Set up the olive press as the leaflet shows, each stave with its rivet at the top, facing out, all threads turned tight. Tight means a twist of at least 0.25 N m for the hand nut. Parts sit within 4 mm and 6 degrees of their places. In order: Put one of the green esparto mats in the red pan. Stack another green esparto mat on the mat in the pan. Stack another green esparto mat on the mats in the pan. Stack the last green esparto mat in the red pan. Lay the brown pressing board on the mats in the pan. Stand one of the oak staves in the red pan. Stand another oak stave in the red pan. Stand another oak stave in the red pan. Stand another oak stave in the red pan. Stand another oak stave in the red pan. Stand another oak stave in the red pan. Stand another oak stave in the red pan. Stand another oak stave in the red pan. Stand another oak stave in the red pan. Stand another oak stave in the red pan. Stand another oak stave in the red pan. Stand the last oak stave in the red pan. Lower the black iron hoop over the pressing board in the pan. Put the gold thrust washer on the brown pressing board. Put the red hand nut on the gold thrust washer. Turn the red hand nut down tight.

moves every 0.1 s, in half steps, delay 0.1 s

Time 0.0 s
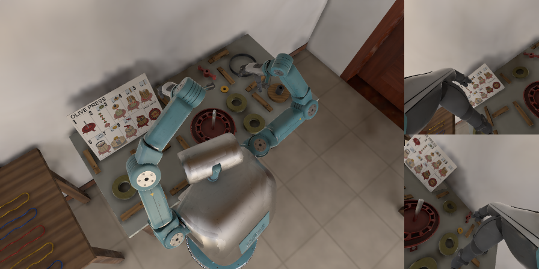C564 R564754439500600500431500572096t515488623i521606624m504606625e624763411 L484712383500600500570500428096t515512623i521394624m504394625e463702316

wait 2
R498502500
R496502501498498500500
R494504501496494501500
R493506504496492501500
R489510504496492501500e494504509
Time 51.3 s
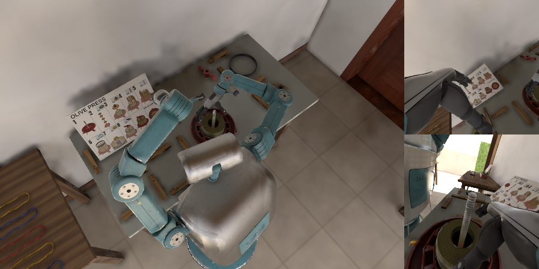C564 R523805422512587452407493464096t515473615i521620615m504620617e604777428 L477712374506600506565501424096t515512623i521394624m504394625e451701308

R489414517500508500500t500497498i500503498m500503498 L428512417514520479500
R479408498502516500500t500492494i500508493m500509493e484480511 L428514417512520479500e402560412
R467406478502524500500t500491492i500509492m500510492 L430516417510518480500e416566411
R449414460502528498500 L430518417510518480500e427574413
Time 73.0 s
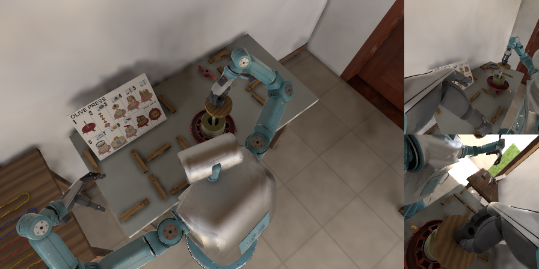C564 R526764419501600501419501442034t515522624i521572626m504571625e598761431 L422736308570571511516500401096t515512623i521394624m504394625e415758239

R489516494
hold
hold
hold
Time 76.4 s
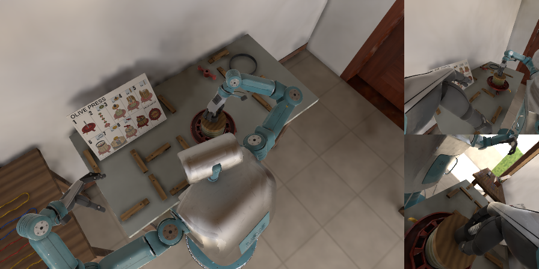C564 R525794418499600500419499441049t515515624i521579626m504579625e610765424 L422736308570571511516500401096t515512623i521394624m504394625e415758239

Rt500499500
hold
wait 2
R500488500
R500472500
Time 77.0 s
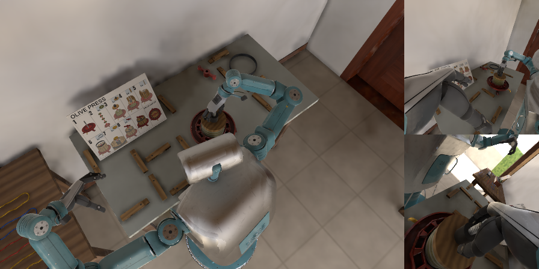C564 R525794418499600500419499441056t515511624i521582626m504583625e610765424 L422736308570571511516500401096t515512623i521394624m504394625e415758239

R500454500
R500444500
R500448500
R500462500
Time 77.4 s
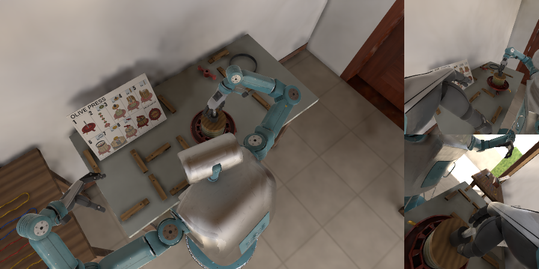C564 R525785418499600500419499441056t515511624i521582626m504583625e607765426 L422736308570571511516500401096t515512623i521394624m504394625e415758239

R500480500
hold
hold
hold
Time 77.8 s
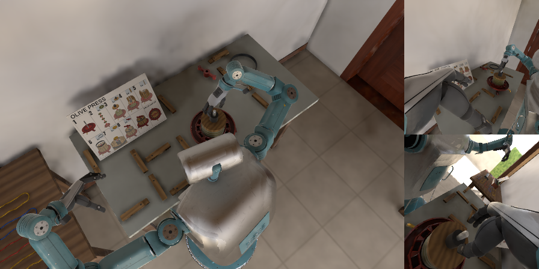C564 R525780418499600500419499441056t515511624i521582626m504583625e605765428 L422736308570571511516500401096t515512623i521394624m504394625e415758239

Rt500499500i499501500m500499500
Rt500495501i498507501m500488495
Rt500486501i496514501m501470480
Rt500482499i495519498m502466462
Rt500483498i496515497m502476460
hold
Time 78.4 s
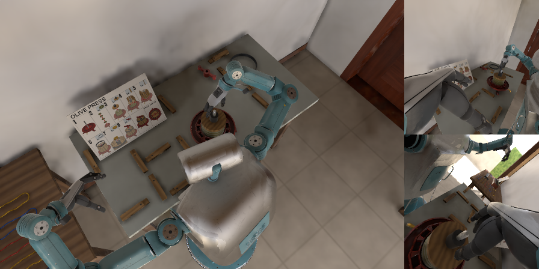C564 R525780418499600500419499441062t515498625i517598626m505553604e605765428 L422736308570571511516500401096t515512623i521394624m504394625e415758239

hold
Rm500499494
Rm500500496
R499500504500502500500t500507501i500491502
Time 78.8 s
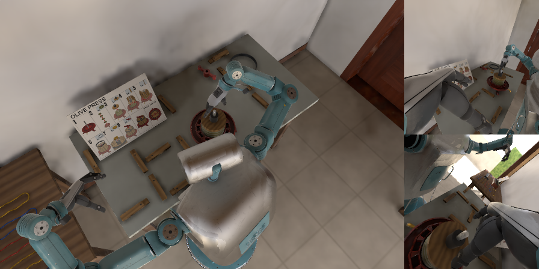C564 R525780418499600500419499441071t515488623i515606624m506543577e605765428 L422736308570571511516500401096t515512623i521394624m504394625e415758239

R492500522500508500500t500513501i500485502
R487502546500516500500t500515501i500484501
R483506575500526500500t500513500i500488500
R485508597500532500500t500512500i500489500e491498506
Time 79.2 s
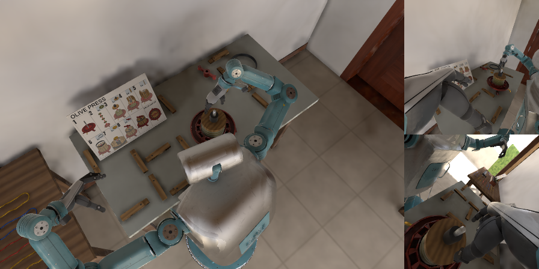C564 R523781425499600500415499448049t515502624i515589625m506543575e603766429 L422736308570571511516500401096t515512623i521394624m504394625e415758239

R495510605500536500500t500503500i500498500
R506514607502538500500t500510500i500491500m500500498
R518518605502538500500t500502500i500498500m500500499
R527522603502536500500t500504500i500496500
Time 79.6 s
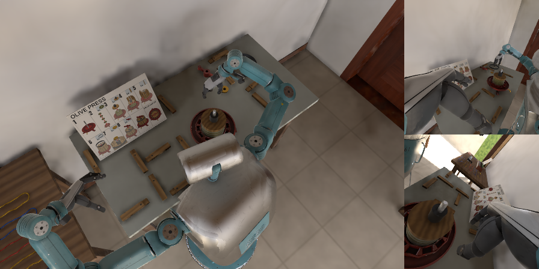C564 R522783447500600499404499472035t515512624i515580626m506543574e603766429 L422736308570571511516500401096t515512623i521394624m504394625e415758239

R539526598502536500500t500502500i500496500
R546530593502536500500t501512499i501486498m500500498
R553534587502538500500t500501500i500500499m500500501
R560536582502538500500t500499500i499504500m500500501
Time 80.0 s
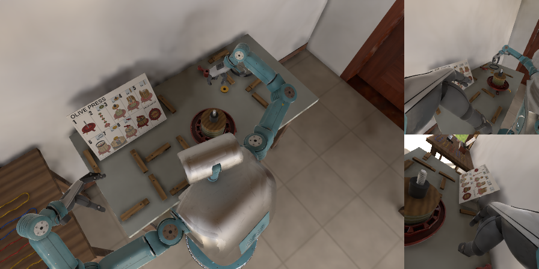C564 R531789467500600499400500497023t515519624i516571625m506543573e606766427 L422736308570571511516500401096t515512623i521394624m504394625e415758239

R567540576502536500500i499507501
R571544569502536500500t500498500
R576546560502536500500
R578548553500538500500
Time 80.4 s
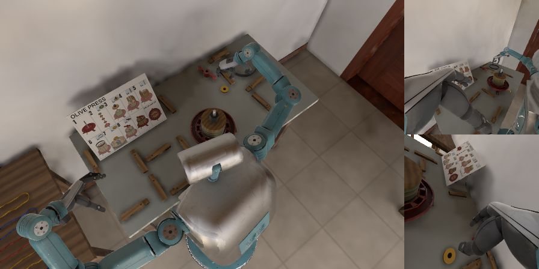C564 R545798482500600500403500524030t515516624i515578625m506543574e611766424 L422736308570571511516500401096t515512623i521394624m504394625e415758239

R583552544500538500500
R583556538502536500500
R586558529502536500500
R586560519500536500500
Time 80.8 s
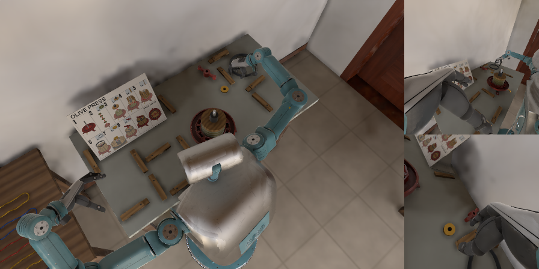C564 R560808491500600500411500546030t515515624i515578625m506543574e616764419 L422736308570571511516500401096t515512623i521394624m504394625e415758239

R586562511500536498500e530492469
R582560503500534498500e526494470
R565550499500528500500e521490473
R548536496500520500500
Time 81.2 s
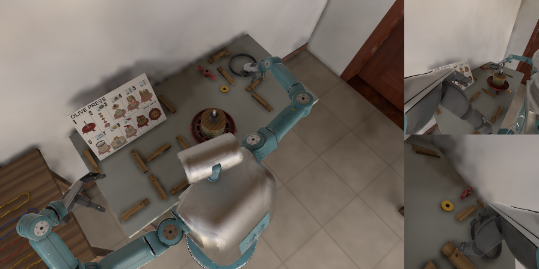C564 R580822494500600499428501569030t515515624i515578625m506543574e623761412 L422736308570571511516500401096t515512623i521394624m504394625e415758240

R524518497502510500500
hold
hold
R500502502t500501500i500499500
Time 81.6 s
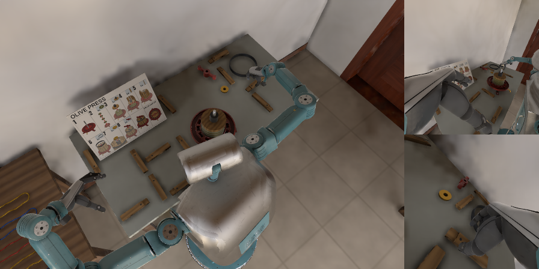C564 R584826493500600500433500574030t515515624i515578625m506543574e624761411 L422736308570571511516500401096t515512623i521394624m504394625e415758240

R500514500t500502500
R500530500t501506500i501495500m500500498
R498546500t500502500i500498500m500500501
R498554500t500503500i500497500m500500501
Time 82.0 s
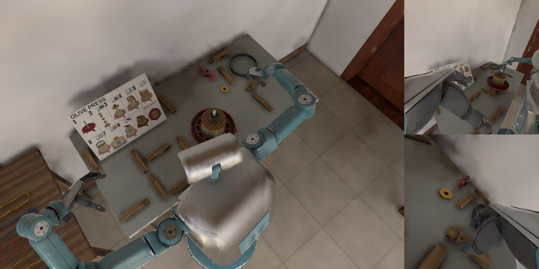C564 R585830493500600500433500574026t515519624i515575626m506543573e623762412 L422736308570571511516500401096t515512623i521394624m504394625e415758240

R500544498t499500500i500499500
R502528500
hold
hold
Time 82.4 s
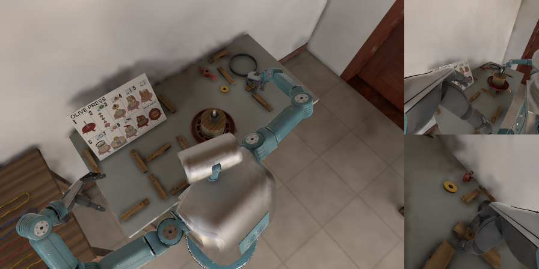C564 R584837493500600500433500574024t515519624i515574626m506543574e622763413 L422736308570571511516500401096t515512623i521394624m504394625e415758240

hold
Rt501505500i500495500
hold
Rt500505500i499495500
Rt500504500i500495500
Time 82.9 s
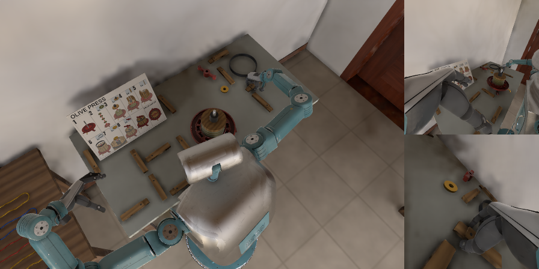C564 R584838493500600500433500574019t515523624i515570626m506543574e622763414 L422736308570571511516500401096t515512623i521394624m504394625e415758240

Rt500504500i500494500
Rt500504500i500494500
Rt500500499i500498500
Rt500504499i500495498m500500499
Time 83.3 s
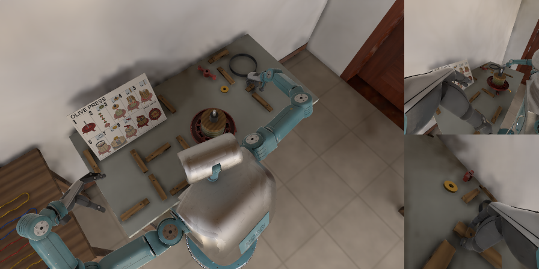C564 R584838493500600500433500574014t515526625i515566626m506543574e622763414 L422736308570571511516500401096t515512623i521394624m504394625e415758240

R500502500t500505499i501494498m500500497
Rt501507499
Rm500500497
Rt500506499m500500497
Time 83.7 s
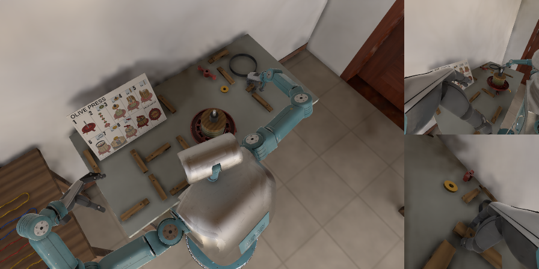C564 R584838493500600500433500574013t515526624i515565625m506543572e622763414 L422736308570571511516500401096t515512623i521394624m504394625e415758240

R500494500m500500497
R502482502
R506464507m500500497
R510450510
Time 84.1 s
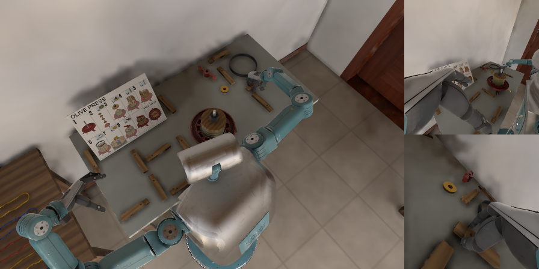C564 R585834494500600500432500574013t515526624i515565625m506544568e622763413 L422736308570571511516500401096t515512623i521394624m504394625e415758240

R515444515
R520444518
R525446521
R530450526
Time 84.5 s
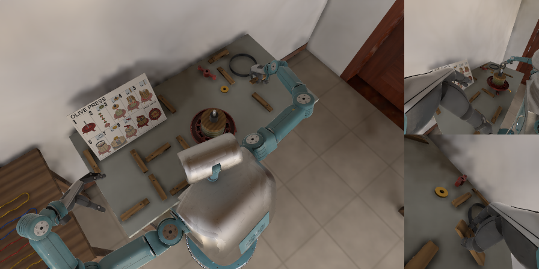C564 R588824497500600500433500574013t515526624i516565625m506544567e623762413 L422736308570571511516500401096t515512623i521394624m504394625e415758240

R528460525
R523472522
R515482513
R507492507
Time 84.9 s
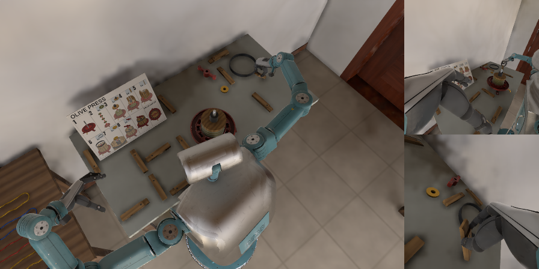C564 R594816502500600500433500574013t515527624i516565625m506544567e620763415 L422736308570571511516500401096t515512623i521394624m504394625e415758240

hold
hold
hold
Rt502509498i501492498m500501499
R500498500i501491498m500501498
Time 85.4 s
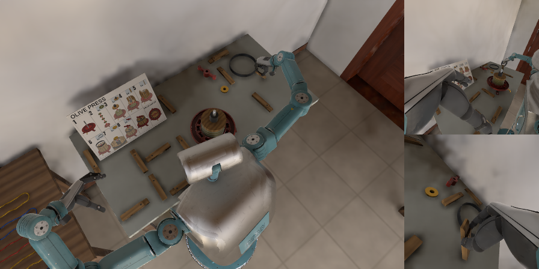C564 R594816502500600500433500574013t515526624i515565625m506544567e620763416 L422736308570571511516500401096t515512623i521394624m504394625e415758240

R500496500t502510498m500501498
R498490498m500501498
R495472495498498502500t500509498
R488454490495494503500m500500499
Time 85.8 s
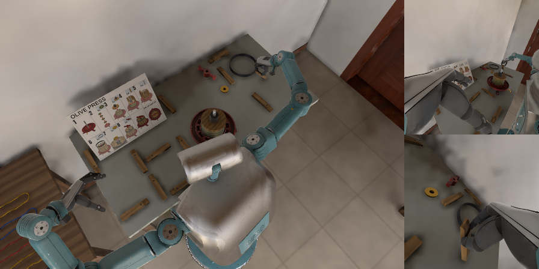C564 R594814502500600500433500574013t516527624i515565625m506545564e620763415 L422736308570571511516500401096t515512623i521394624m504394625e415758240

R466440476491484508500
R445436462486476513500
R433436453483472516500
R426442448480470514500
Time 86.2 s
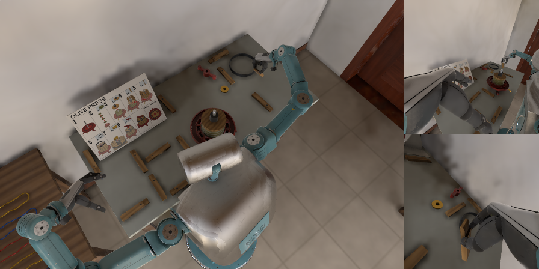C564 R587803497495600494425500567013t515527624i515565625m506545563e619762416 L422736308570571511516500401096t515512623i521394624m504394625e415758240

R421450445479468515500
R418456441478468513500
R414462442478468513500
R412466441478470511500
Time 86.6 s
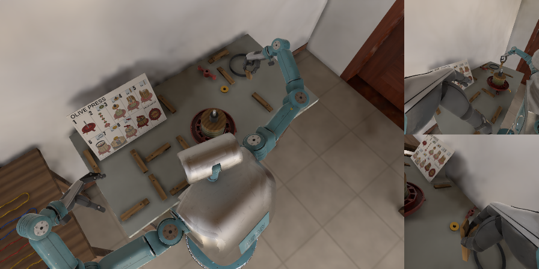C564 R569791483488596476411500546013t515527624i515565625m506545563e614764421 L422736308570571511516500401096t515512623i521394624m504394625e415758240

R412472439477470509500
R412476439475470509500
R410482439475468507500e457508529
R410488439476468505500
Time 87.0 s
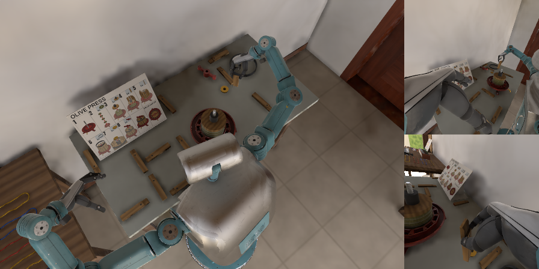C564 R552786471489591460404500528013t515527624i515565625m506545563e609766425 L422736308570571511516500401096t515512623i521394624m504394625e415758240

R409492437476470505500
R409500437474470503500
R410510439476470501500
R418518439478474501500
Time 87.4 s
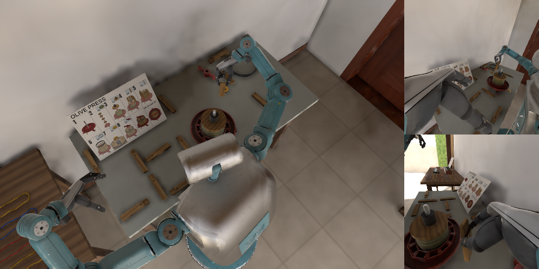C564 R531784455499581441400501502013t515527624i515565625m506545563e595770433 L422736308570571511516500401096t515512623i521394624m504394625e415758240

R445524442484482501500
R475530446492490502500
R493526457
R502520469
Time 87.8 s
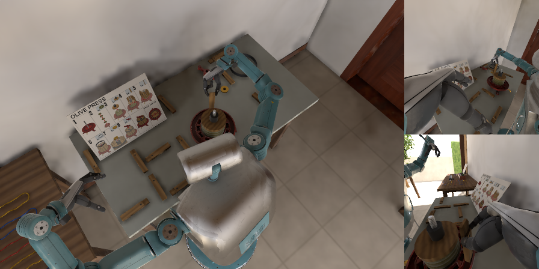C564 R522788444506575434400500491013t515527624i515565625m506545563e592773434 L422736308570571511516500401096t515512623i521394624m504394625e415758240

R503510483
hold
hold
hold
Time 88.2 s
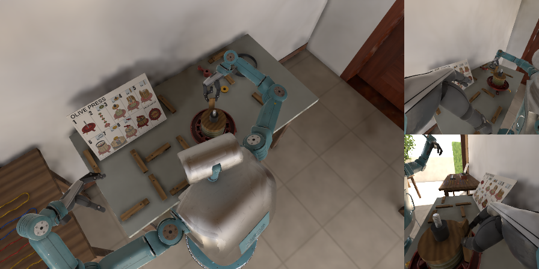C564 R522791440506575434400500491013t515527624i515565625m506545563e596773432 L422736308570571511516500401096t515512623i521394624m504394625e415758240

R500502500498500500500
R500504500496500501500
R502506498495500503500
R502508498495500503500
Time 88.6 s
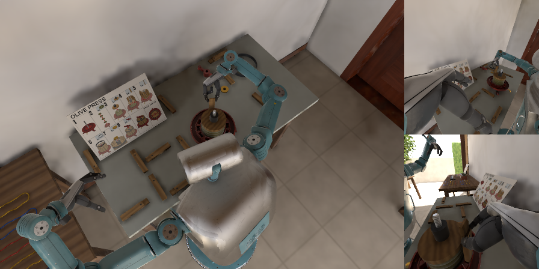C564 R522791440506574433400499491013t515527624i515565625m506545563e596773432 L422736308570571511516500401096t515512623i521394624m504394625e415758240

R502508498
R500510500
R500512500e502496500
R500514500
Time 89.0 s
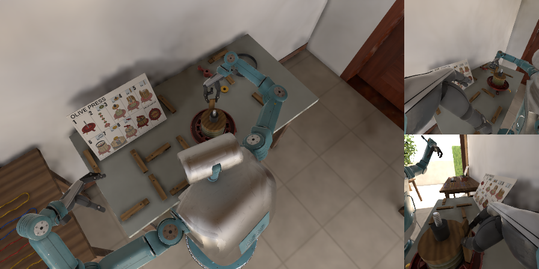C564 R522793439505573431400498491013t515527624i515565625m506545563e596774432 L422736308570571511516500401096t515512623i521394624m504394625e415758240

R500510500
R500508500
R500504500
hold
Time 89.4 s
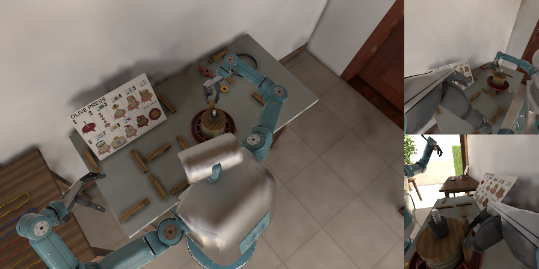C564 R522796439505573431400498491013t515527624i515565625m506545563e597774432 L422736308570571511516500401096t515512623i521394624m504394625e415758239

hold
R500504500
R500508500
R500512500
R500514500
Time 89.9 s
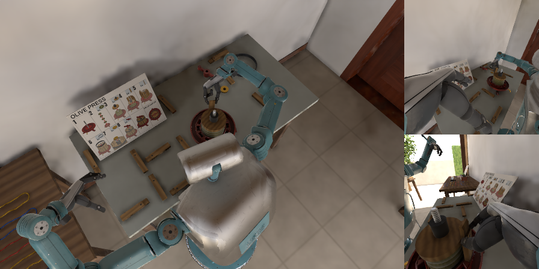C564 R522797439505573431400498491013t515527624i515565625m506545563e597774432 L422736308570571511516500401096t515512623i521394624m504394625e415758239

R500512500
R500510500t501507498i501493498
Rt500502500i500498500
Rt500499500i500501500
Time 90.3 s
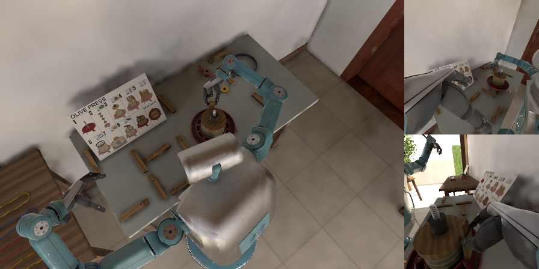C564 R522799439505573431400498491013t515527624i515565625m506545563e597775431 L422736308570571511516500401096t515512623i521394624m504394625e415758239

Rt500499500i500501500
Rt500498500i500502500
Rt500498500i500502500
Rt500497500i500503500
Rt500498500i500503500m500499504
Rm500500506
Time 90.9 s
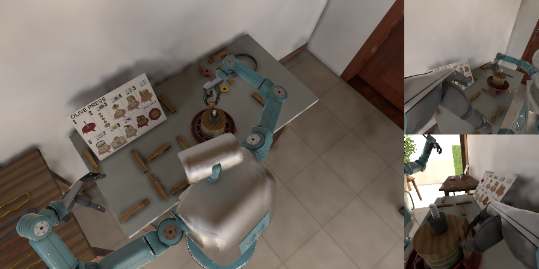C564 R522799439505573431400498491019t515523624i515569626m506545563e597775431 L422736308570571511516500401096t515512623i521394624m504394625e415758239

Rm500500506
Rm500500506
Rm500500502
Rm500500502
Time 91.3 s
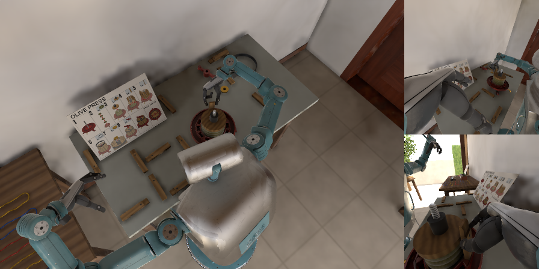C564 R522799439505573431400498491020t515523624i515571626m506544572e597775431 L422736308570571511516500401096t515512623i521394624m504394625e415758239

Rm500500502
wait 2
R500494510m500500501
R498486521
R497470533
R494454540
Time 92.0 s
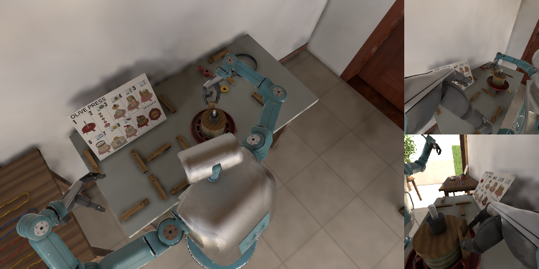C564 R522798442505573431400498491020t515523624i515571626m506544574e596775432 L422736308570571511516500401096t515512623i521394624m504394625e415758239

R493430534
R488412519t500498500i500502500
R476402495t500493500i500507500
R464402473500498500500t500493500e469464510
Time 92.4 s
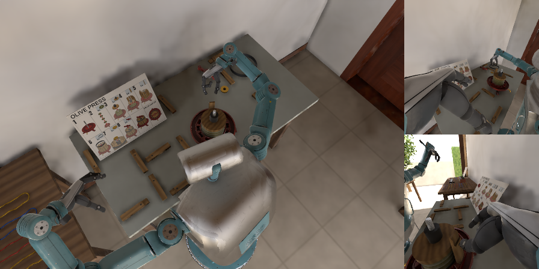C564 R520784448505572431400498491021t515522624i515572626m506544574e587772435 L422736308570571511516500401096t515512623i521394624m504394625e415758240

R448414454
R435428442
R425448434
R418464431500502500500
